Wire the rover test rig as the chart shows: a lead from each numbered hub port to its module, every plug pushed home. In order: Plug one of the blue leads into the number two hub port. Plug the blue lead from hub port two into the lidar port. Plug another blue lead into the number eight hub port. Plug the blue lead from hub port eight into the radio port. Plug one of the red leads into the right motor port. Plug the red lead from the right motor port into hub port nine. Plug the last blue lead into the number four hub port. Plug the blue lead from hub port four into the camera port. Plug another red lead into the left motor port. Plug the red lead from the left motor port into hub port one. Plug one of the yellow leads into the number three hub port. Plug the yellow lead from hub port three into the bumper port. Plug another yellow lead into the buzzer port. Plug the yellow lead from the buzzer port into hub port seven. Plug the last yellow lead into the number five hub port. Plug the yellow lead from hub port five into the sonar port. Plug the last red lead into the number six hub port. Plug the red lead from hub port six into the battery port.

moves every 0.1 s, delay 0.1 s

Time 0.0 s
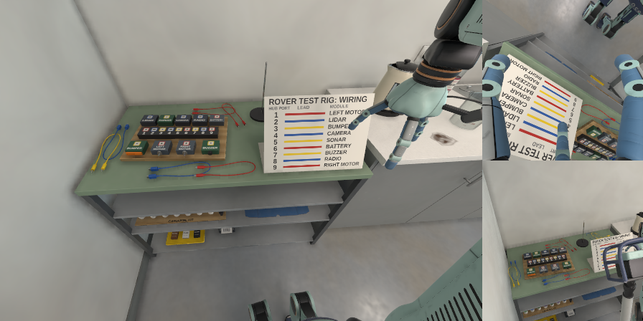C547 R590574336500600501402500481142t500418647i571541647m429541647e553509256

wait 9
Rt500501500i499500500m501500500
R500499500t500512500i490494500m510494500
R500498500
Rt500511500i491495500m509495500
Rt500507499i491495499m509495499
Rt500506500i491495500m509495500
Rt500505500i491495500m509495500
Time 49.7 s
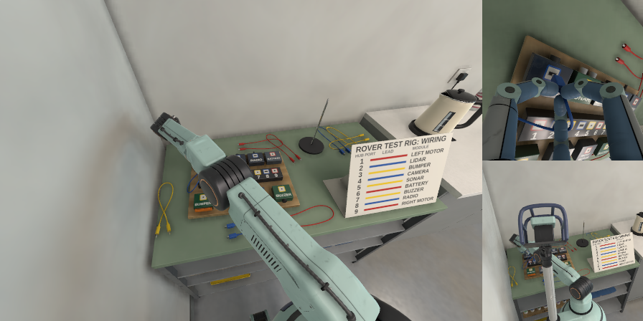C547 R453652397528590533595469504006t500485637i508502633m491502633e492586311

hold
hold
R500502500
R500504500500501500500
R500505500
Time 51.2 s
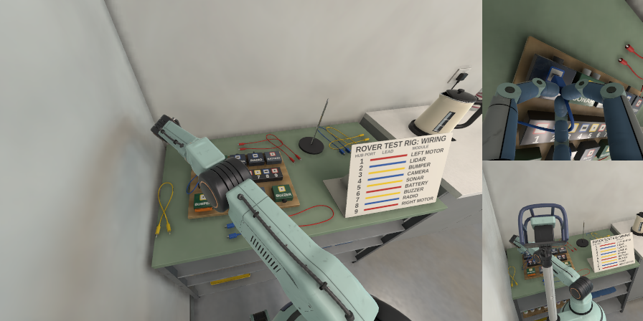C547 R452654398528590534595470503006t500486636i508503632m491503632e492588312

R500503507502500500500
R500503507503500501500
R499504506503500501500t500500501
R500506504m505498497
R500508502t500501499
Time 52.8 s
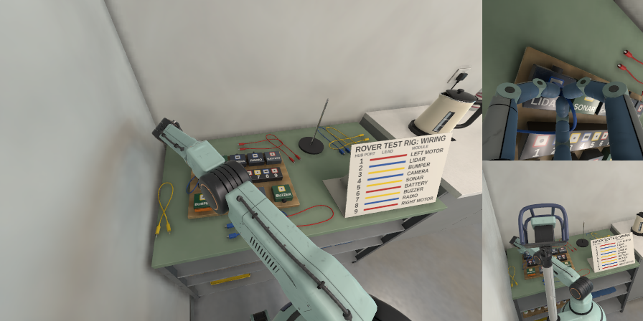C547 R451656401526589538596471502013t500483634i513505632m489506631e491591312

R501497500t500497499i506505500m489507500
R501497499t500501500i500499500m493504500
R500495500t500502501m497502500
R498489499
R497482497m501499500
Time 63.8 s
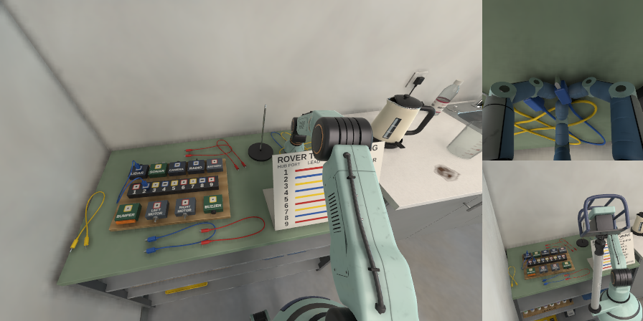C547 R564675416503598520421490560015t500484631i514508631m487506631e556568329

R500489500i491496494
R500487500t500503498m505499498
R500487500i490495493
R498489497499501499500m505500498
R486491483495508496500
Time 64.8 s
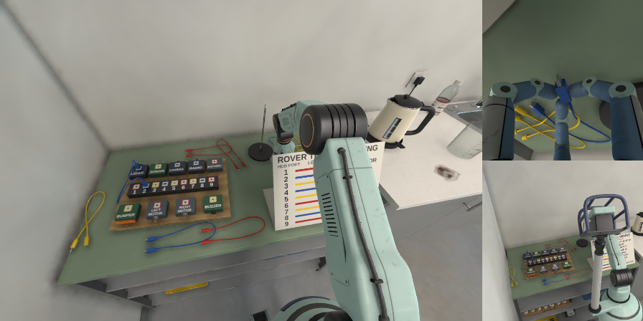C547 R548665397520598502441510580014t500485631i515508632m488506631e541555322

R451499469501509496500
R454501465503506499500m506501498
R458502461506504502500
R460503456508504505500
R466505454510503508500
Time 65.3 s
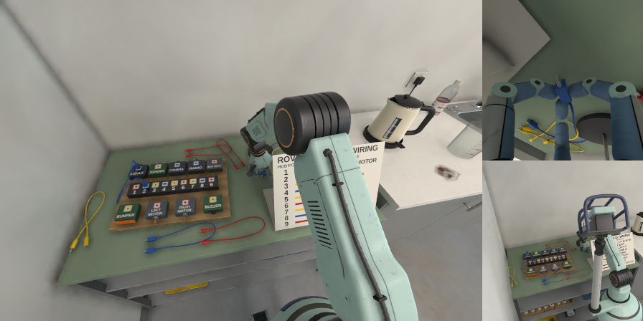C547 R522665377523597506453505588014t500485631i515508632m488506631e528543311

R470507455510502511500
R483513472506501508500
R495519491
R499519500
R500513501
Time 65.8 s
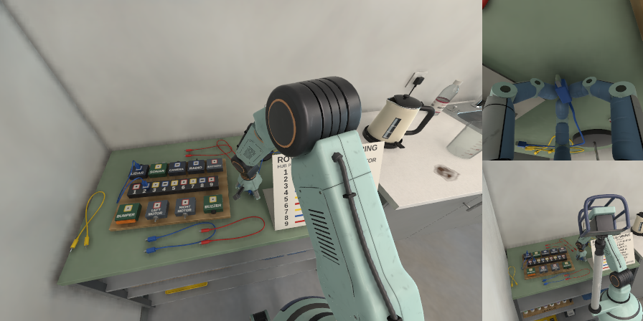C547 R512672362512598517456490589014t500485631i515508632m488506631e525540307

R501506500
Ri489494492m505501498
hold
hold
hold
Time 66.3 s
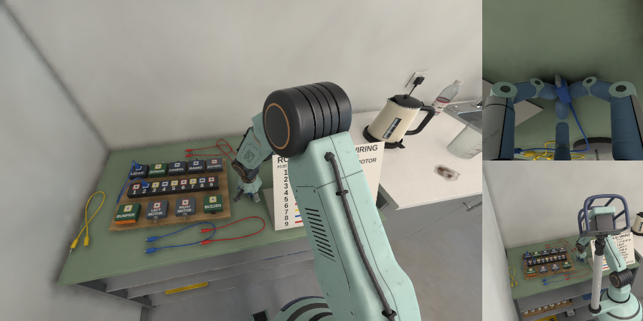C547 R512675362512598517456490589014t500485631i515508632m488506631e525541308

hold
hold
Rt500501499i494497496m503501499
R500501500t500500499i499500500m501500500
Rt500498500i502501500m498501500
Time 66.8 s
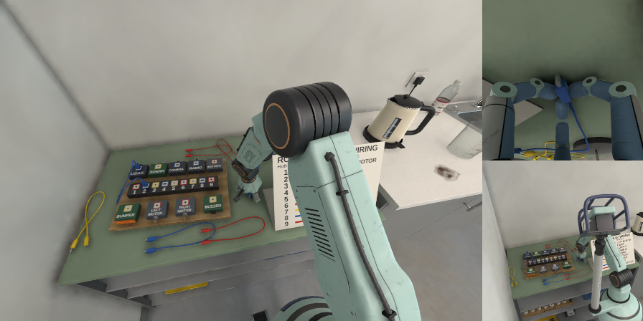C547 R512675362512598517456490589014t500485631i515508632m488506631e525541308

Rt500495500i504502500m496502500
Rt500493501i505504500m493505500
Ri506504500m493505500
R500499501t500497501i505504501m495503501
R500498501t500499501i504503501m498501501
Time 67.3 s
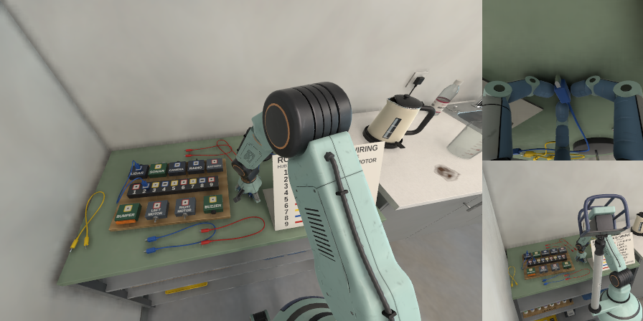C547 R512675362512598517456490589028t500478632i520511632m481510632e525541308

R500498500i500501501
Ri498499500
hold
hold
R500483500m501500500
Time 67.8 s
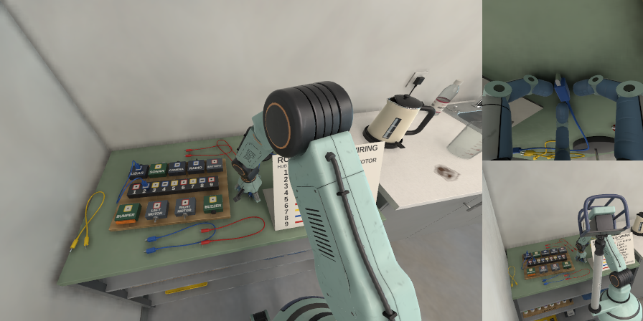C547 R512674362512598517456490589030t500478632i520512632m480511633e525540308

R500468501499502500500t500502499i497498499m504498498
R501474504492513500500t500503500i497498500m503499500
R502490508484523501500t500502499i497498499m503499499
R501498511479527503500t500502501i498499501m501500501
R502497512478527504500t500501499i497498499m503498499
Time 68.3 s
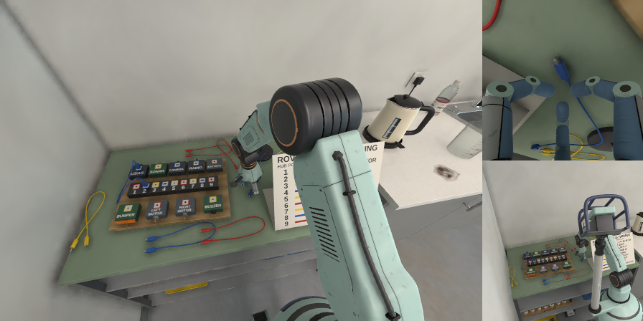C547 R512664365512599493484509598023t500480632i517510632m484510632e528542310

R504496511478526506500t500499501i501500501m499500501
R505496510477526507500t500502499i497498498m503498498
R505496511477526507500t500500501i501501501m499501501
R505497510479523507500
R504499506487514505500i501501501
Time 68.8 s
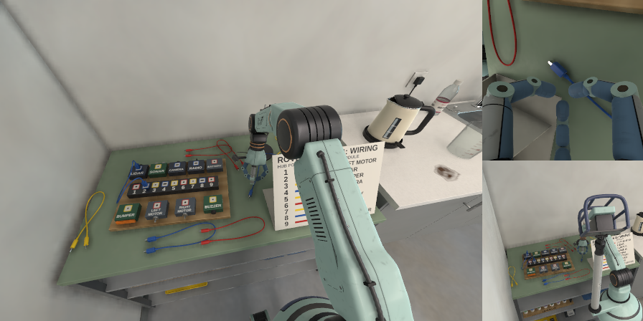C547 R513661369490589456522545586020t500481632i516509632m485509632e534558322

R502500502495505502500
hold
R500501499
R500503499
R498509494
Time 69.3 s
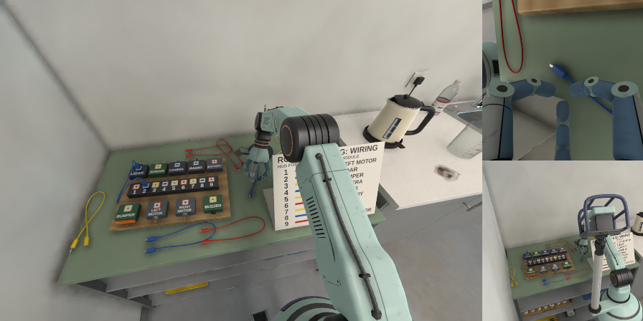C547 R514661370483585450527553580022t500481633i516510632m484510633e537565326

R496516489
R495519487500499500500
R495519487
R496517491
R498513495
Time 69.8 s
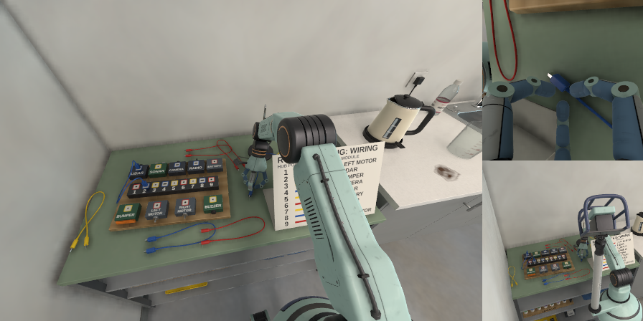C547 R512670364484585449527553580022t500481633i516510632m484510633e535566326

R500510498
R500507500
hold
R500503500
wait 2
R500504500i496498500m504497500
hold
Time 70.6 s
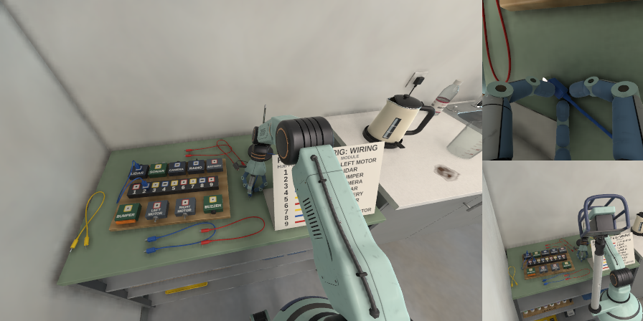C547 R511673363483585449527553580023t500480632i516509632m484510633e535568327

R500505500t500500501i496498500m504497500
Rt500500501i496498500m505497500
R500504500t500500501i496498500m505498500
Rt500500501i496498500m505498500
Ri496498500m501500499
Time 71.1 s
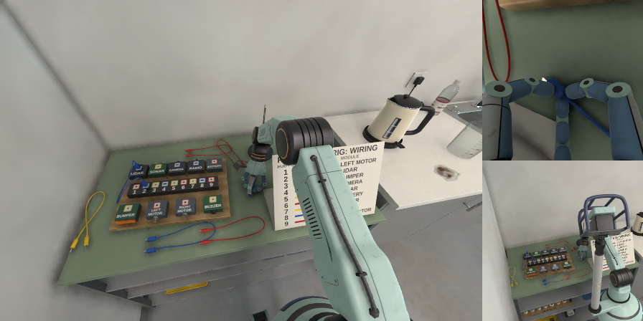C547 R511674363483585449527553580015t500478632i510506633m489506634e535568327

Rt500502500i499499499m503499498
Rt500504499i496498497m506497496
R500503499
R500500499
R500495499
R500490499
R500485500t500503499i494498497m506498497
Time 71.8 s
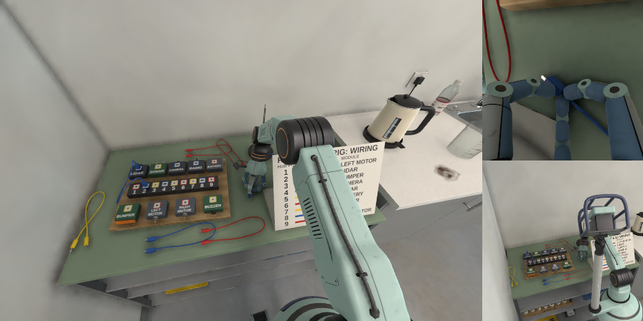C547 R511672363483585449527553580010t500482631i510504632m492504632e535566326

R500475500t500503499m506497496
R500469500t500504499i493497496m507497496
R500479500t500504499i492497495m508496495
R500493500i491496495m509496494
Rt500503499
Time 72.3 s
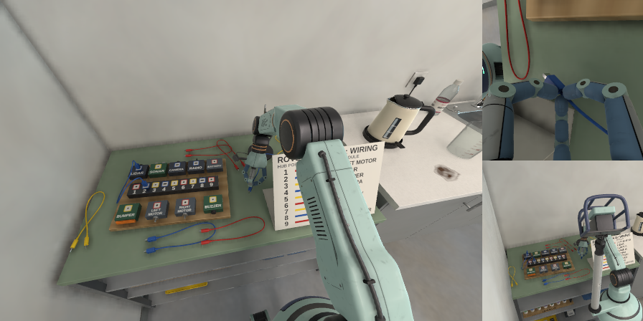C547 R511661363484585450527553581007t500485630i509504632m492503633e536559324

Rt500503499m510496494
Rt500504504i491496494
Ri492497495m508497495
hold
Rt500504503
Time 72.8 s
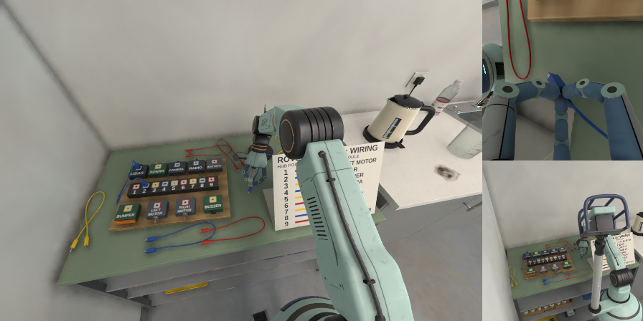C547 R511661363484585449527553580005t500487634i509503633m491502634e536560324

Rt500503503
hold
hold
hold
hold
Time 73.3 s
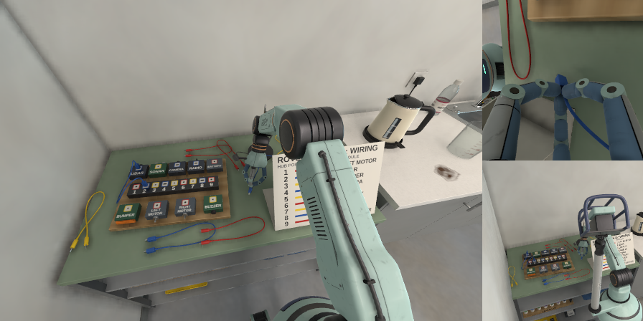C547 R511661363484585449527553580004t500489638i509503633m491502634e536560324

hold
R506474506502503498500
R512449512504507496500
R515439514506509496500
R515441513505509495500
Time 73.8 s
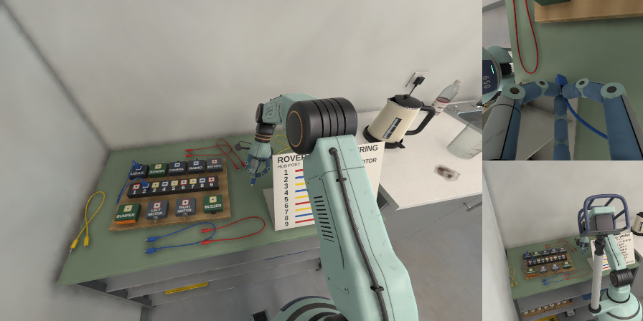C547 R515643368483588456536547581004t500488639i509503633m491502634e539549318

R514441512505508495500
R514442511506508495500
R515440511506509495500
R515440510506509496500
R514441509507509496500
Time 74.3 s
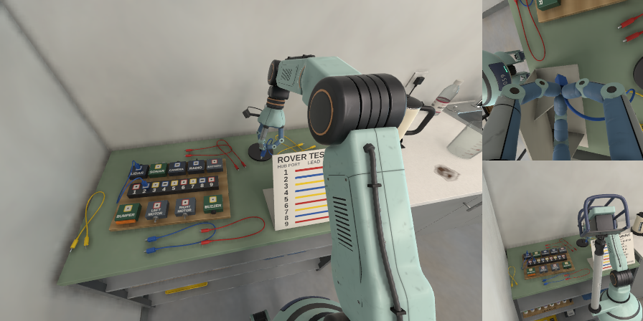C547 R524610375485594470553534578004t500488639i509503633m491502634e543536309

R514441508508509495500
R514440507508510495500
R514439506509511495500
R513439506510511495500
R509442504510512494500
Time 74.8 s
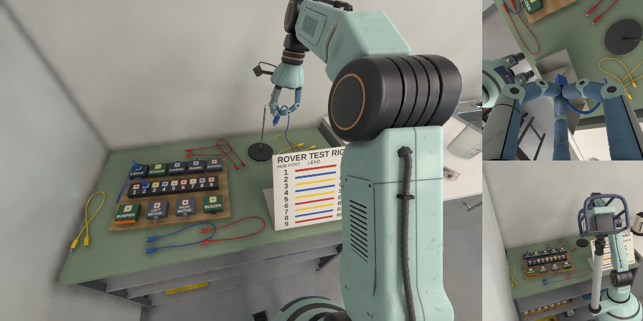C547 R531579379488598487569518571004t500488639i509503633m491502634e546529302

R496450503509514493500
R481463503509516492500
R465493502505515492500
R453522499500511493500
R449537499498509494500
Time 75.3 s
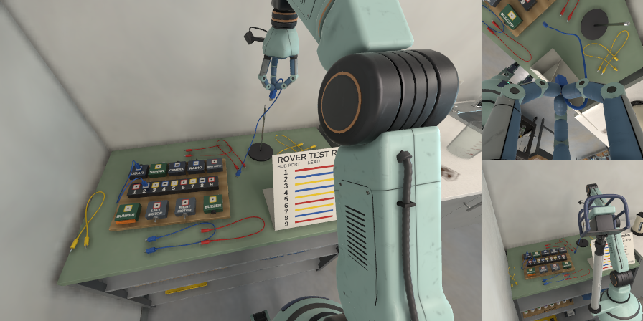C547 R522563380500600501586499551004t500488639i509503633m491502634e541527299

R450541498498508495500
R453542496498507495500
R455543495499506496500
R456544494500506497500
R456546494500506496500
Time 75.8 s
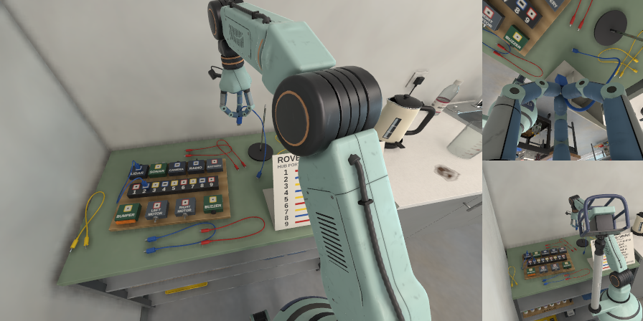C547 R496586378510599497592492538004t500488639i509503633m491502634e527533301

R459547494500506496500
R460550494501506497500
R464549494501506498500
R465551493501507497500
R466552493502507497500
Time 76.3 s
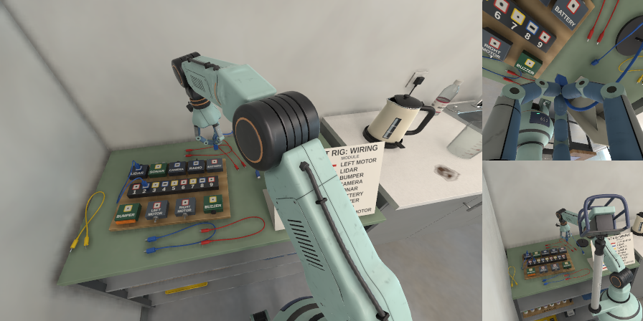C547 R474613374517598496595485527004t500488639i509503633m491502634e513543304

R467552493503506498500
R467553492503506498500
R470552492503506498500
R482541496
R494529499
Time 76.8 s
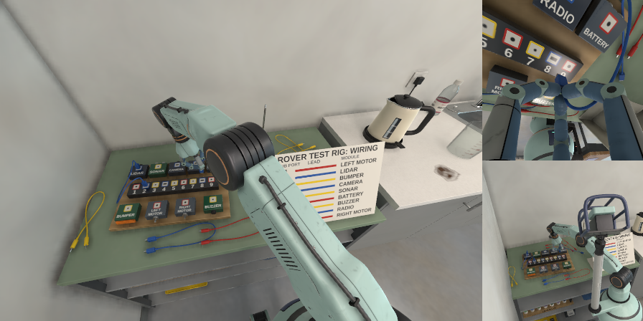C547 R457643370522598498597478515004t500488639i509503633m491502634e499562307

R500520500
R501514500
R500508500
hold
hold
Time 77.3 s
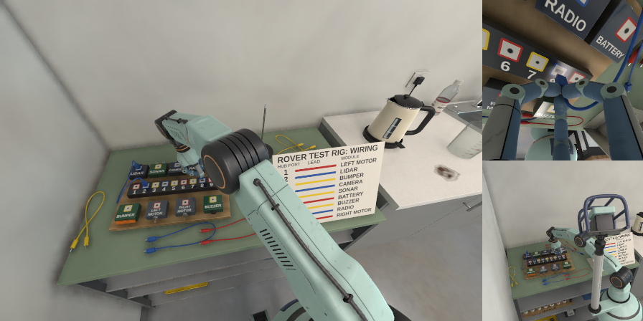C547 R457650370521598498597479515004t500488639i509503633m491502634e498564308

hold
R500502500
R500504501501501500500
hold
hold
hold
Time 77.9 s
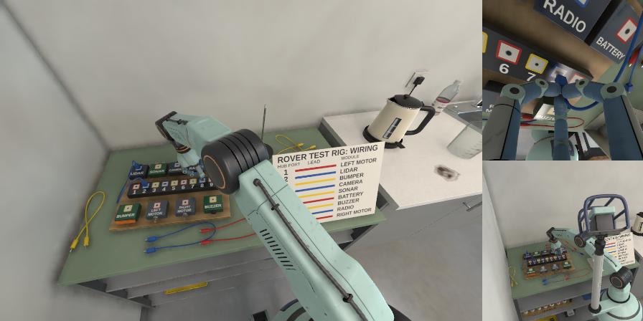C547 R457651370521598499597479514004t500488639i509503633m491502634e498564308

R500501500
R500502500
R500504500
R500505500
R500505500
R500505500
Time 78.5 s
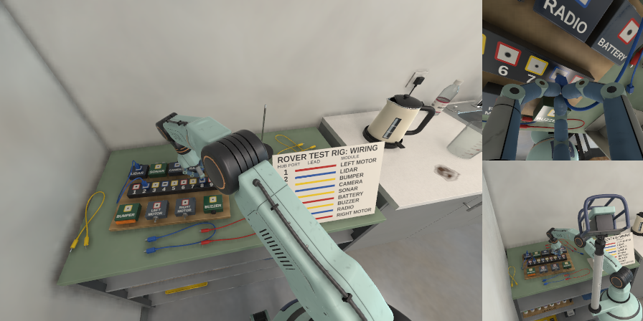C547 R456653370521598499597479513004t500488639i509503633m491502634e497565308

R500504500499500500500
Rt500496500
Rt500495500
Rt500495500
hold
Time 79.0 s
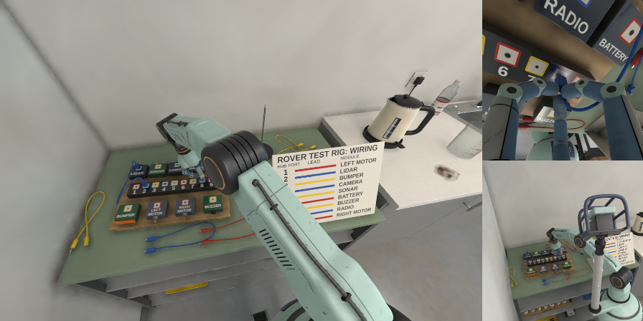C547 R456653370521598498597479514007t500485639i509502632m491501633e497566309

Rt500502499i494499497m506500497
R500503500
R500505500
R500507500
R500507500
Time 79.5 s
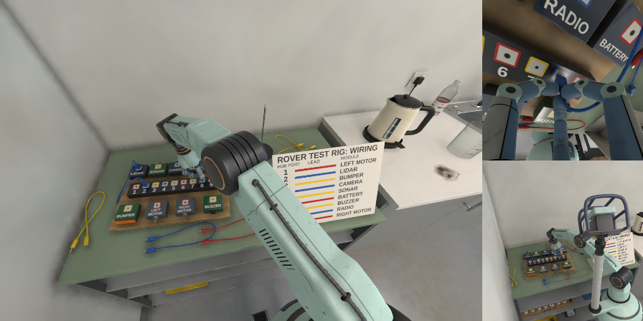C547 R456654370521598498597479514006t500486638i509502632m491501632e497566309

R501508500t500501498i495499498
R501509500m505500498
R501510500
R501511500t500502498
R501511500t500504498
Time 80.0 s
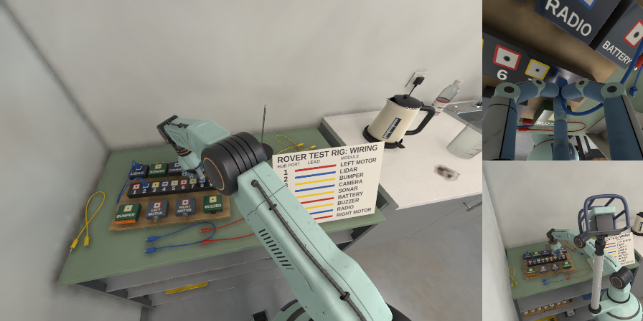C547 R456656370521598498597480514006t500486635i509502632m491501632e497567309

R502510500t500505497
hold
hold
Rt500502502
R502507500t500503502
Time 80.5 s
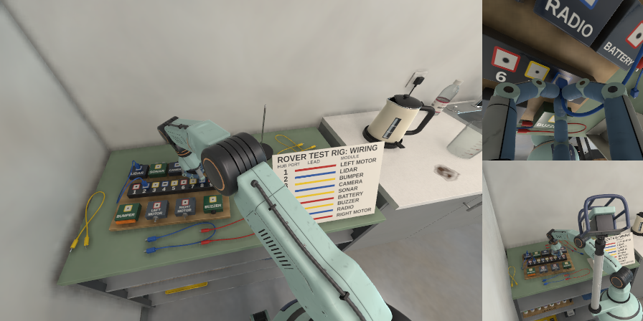C547 R456656370521598498597480514006t500486634i509503632m491502632e497567309

R504507500t500504502
R505508500t500505501i497498499
R504510500t500505499m504499498
Rt500506497
R502510500
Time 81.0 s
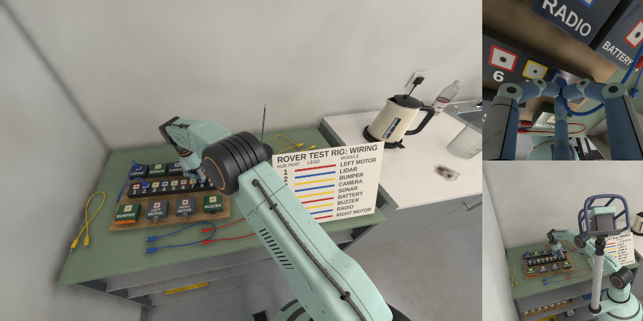C547 R457657371520598499597480514006t500487637i509504631m491503632e497566309

hold
hold
R502504500t500492495i510508501m490509501
R502499500t500489495i512509502m488510501
R502498500t500488495i514510502m486511501
R500497499t500495499i507504501m494504501
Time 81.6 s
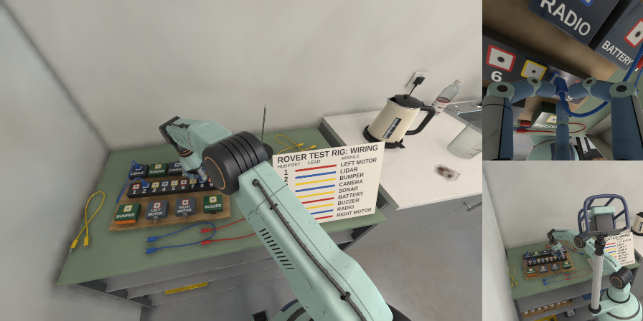C547 R458656370521598498597479514029t500477632i519511633m481511632e498566309

R500497499t500501500i501500500m500500501
R499495500t500503501i497498500
R498489500m502498500
R497482499
R493473499
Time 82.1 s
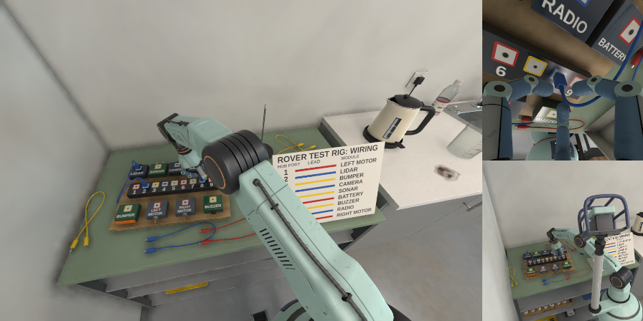C547 R457652370521598498597479514028t500478632i519511633m481511633e498565308

R489469499
R493480499
hold
R500500500
hold
R497498499t500502500i498499500m503499500
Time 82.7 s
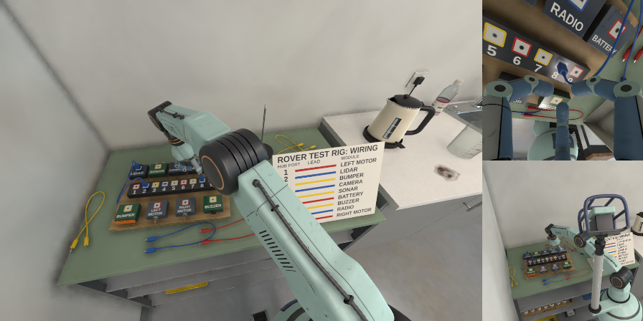C547 R454642370521598498597479514027t500478632i518511633m481511633e497563307

R484488497t500501499i497498498m504498498
R470478496t500502500i498499500m502499500
R473478497499496500500t500502499i496498498m504498498
R497489504494485501500t500499500i499500500m500499500
R520499512490474501500t500503499i496497498m505497498
